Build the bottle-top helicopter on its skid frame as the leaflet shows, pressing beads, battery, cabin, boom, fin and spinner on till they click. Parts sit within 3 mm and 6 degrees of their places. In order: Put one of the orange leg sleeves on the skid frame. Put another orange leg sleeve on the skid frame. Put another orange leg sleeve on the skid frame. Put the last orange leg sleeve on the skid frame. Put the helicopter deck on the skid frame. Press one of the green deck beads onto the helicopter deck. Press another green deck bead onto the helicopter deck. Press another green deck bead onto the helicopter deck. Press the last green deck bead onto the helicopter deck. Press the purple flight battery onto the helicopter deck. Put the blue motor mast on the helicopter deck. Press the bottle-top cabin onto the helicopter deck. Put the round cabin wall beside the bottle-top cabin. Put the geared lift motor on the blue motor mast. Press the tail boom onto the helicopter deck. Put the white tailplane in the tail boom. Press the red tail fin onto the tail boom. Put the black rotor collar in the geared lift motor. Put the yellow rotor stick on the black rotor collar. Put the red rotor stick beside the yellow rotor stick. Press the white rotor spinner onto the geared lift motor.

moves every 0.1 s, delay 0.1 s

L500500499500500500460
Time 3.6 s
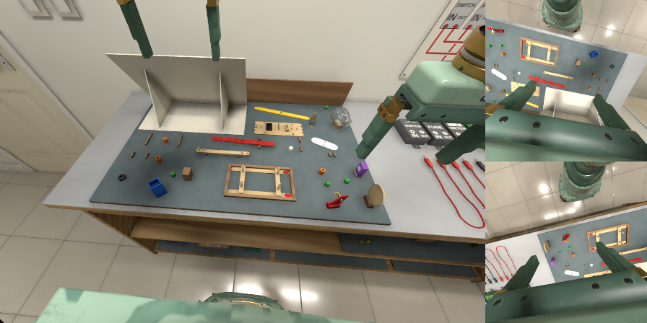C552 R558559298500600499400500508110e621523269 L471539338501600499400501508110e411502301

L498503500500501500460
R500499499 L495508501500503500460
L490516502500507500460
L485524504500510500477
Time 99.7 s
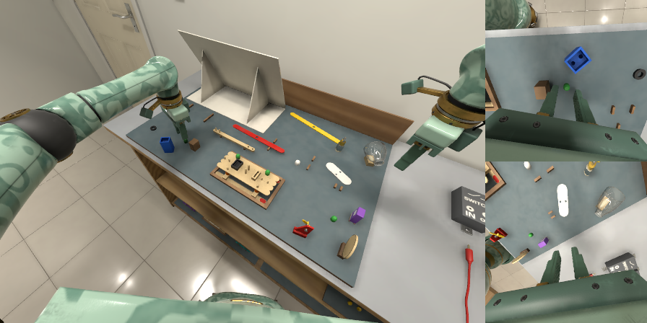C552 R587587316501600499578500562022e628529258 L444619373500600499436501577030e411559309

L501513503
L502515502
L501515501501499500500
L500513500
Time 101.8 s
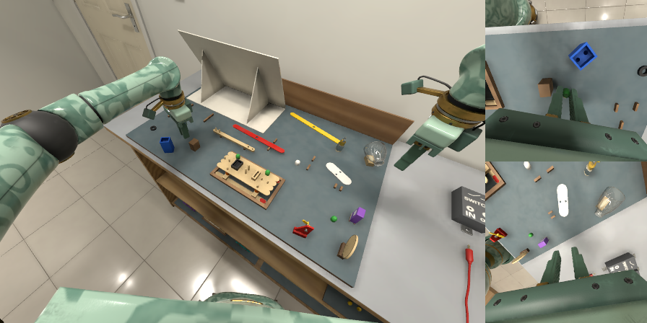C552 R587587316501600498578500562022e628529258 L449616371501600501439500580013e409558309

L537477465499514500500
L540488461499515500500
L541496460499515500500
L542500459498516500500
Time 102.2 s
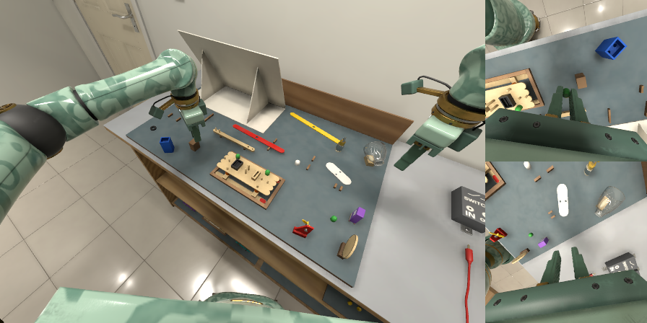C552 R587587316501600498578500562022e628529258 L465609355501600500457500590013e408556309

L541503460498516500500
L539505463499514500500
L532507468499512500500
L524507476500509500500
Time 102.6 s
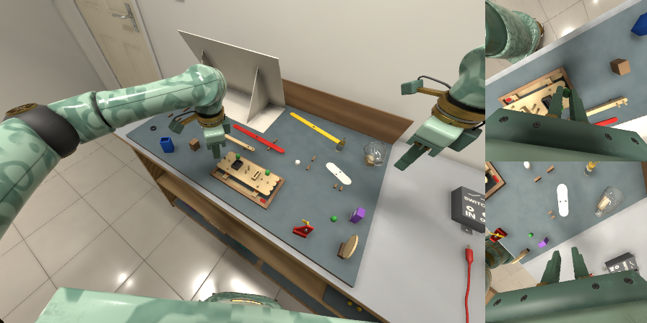C552 R587587316501600498578500562022e628529258 L481611340500600499477501597013e414558311

L515507485500506500500
L508506492
L503504496
hold
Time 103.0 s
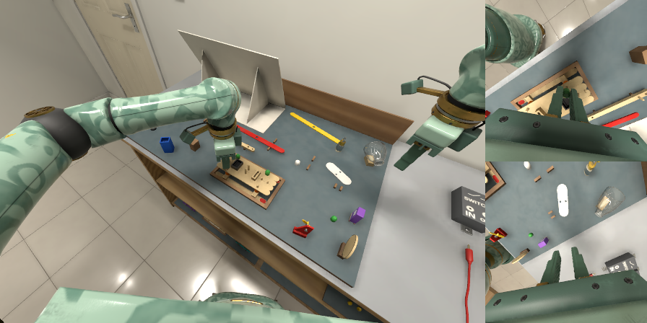C552 R587587316501600498578500562022e628529258 L486614335500600499482501598013e417560311

hold
L500499500500501500500
hold
hold
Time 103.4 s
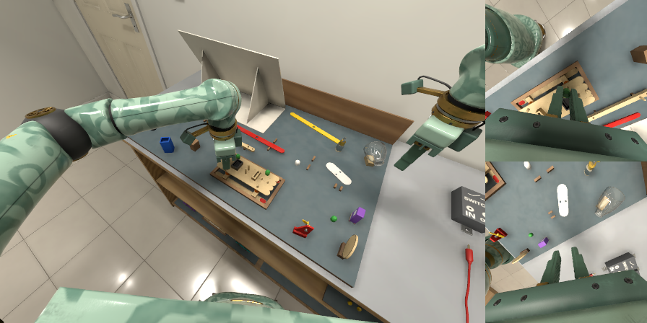C552 R587587316501600498578500562022e628529258 L486614335500600499483501599013e417560311

hold
L500502500
L501504500
L501504501500499499500
L501504501
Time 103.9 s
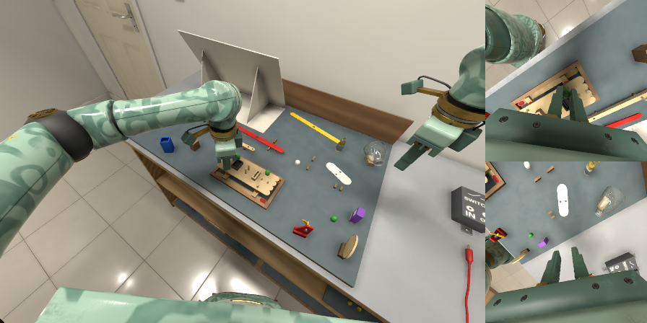C552 R587587316501600498578500562022e628529258 L486615336500600499483501599013e417560311

L500504501
L501504500
L501504499
L500504499
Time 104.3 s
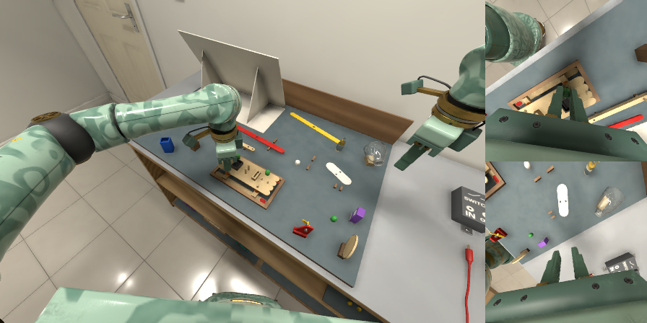C552 R587587316501600498578500562022e628529258 L486617336501600499482501598013e417562311

L499504500
L499505500
L500505500
L500503499
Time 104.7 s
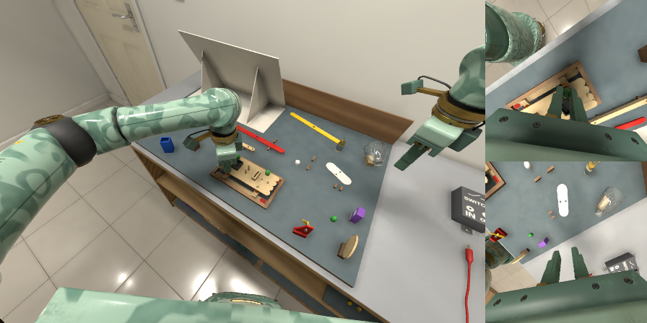C552 R587587316501600498578500562022e628529258 L486619336501600499482501598013e418563310

L500503499
L500504499
L500505500
L500506500
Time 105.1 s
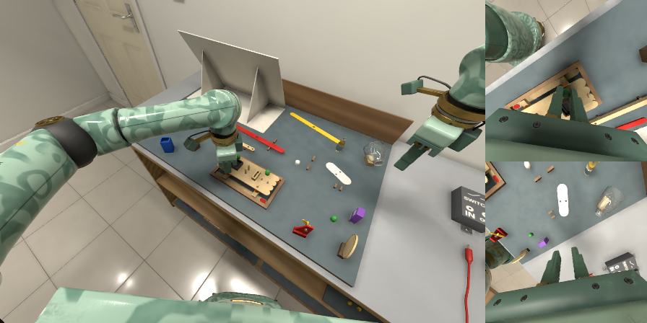C552 R587587317501600499578500562022e628529258 L486619336501600499482501598013e418564311

L500508499
L500509499
L500510499
L500511499
L500500500
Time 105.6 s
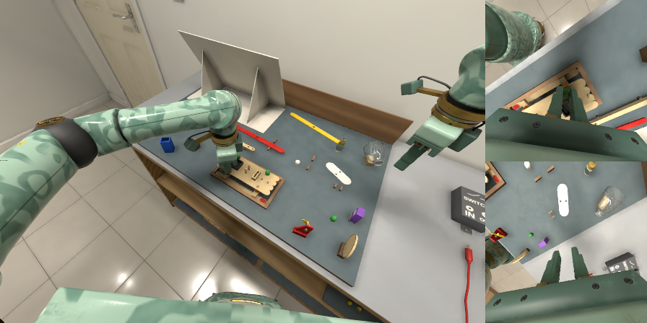C551 R587587317501600499578500562022e628529259 L486620337501600500482501598013e418564311

hold
hold
hold
hold
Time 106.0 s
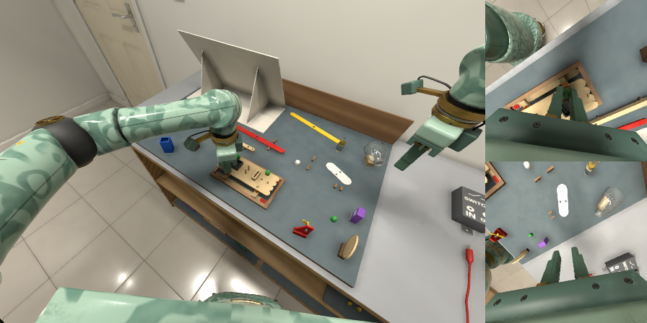C552 R587587316501600498578500562022e628529258 L486619336501600499482501598013e418563310

hold
R496504497499501499507 L500500499500500500511
R490510494497502498500
R483517490495504496500 L500500500
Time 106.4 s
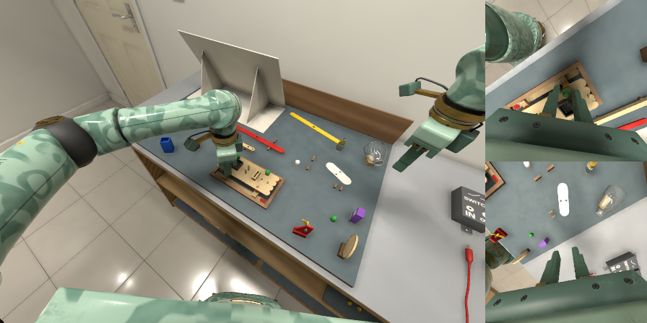C552 R585589315502600496579500561029e628529260 L486620336501600499482501598024e418564310

R476522486493505495500 L500499500
R469530481490507494500 L500494500
R463535478488508493500 L498487500
R462537477488509493500 L492480499
